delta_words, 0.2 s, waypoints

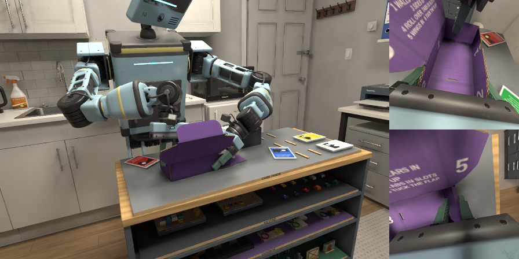R -95 285 643, -8 98 -20, -91 -15 -39, 24. L 27 316 714, -75 56 -35, -41 1 91, 105. Base. Camera 343, -2 28 96, 100 5 0

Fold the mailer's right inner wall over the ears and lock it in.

R left 1 down 11 away 1 tipnear 1 tipleft 3 close 10 L left 2 down 2 tipaway 0 close 3 B500500500
